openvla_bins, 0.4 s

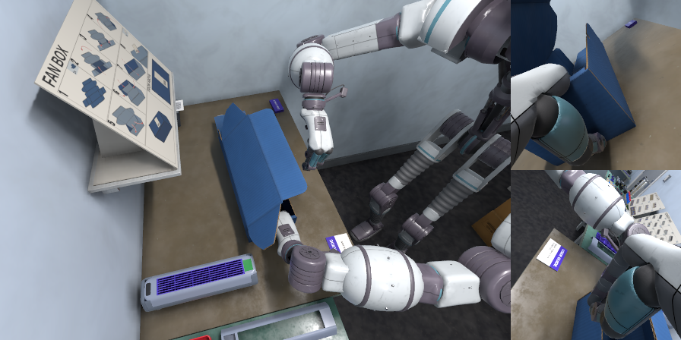R 169 -19 819, -14 67 73, 12 74 -66, 0, tips 18 50 148, 26 61 153, 6 59 152. L 72 202 878, -14 35 93, 34 90 -28, 4, tips 21 -46 152, 30 -69 153, 6 -71 154. Base. Camera 846, -3 -61 -79

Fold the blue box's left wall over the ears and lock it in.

111 132 125 127 127 129 0 125 106 136 129 143 135 127 136 132 128 128 128 128 128 128 0 128 128 128 128 128 128 128 128 128 128 128 128
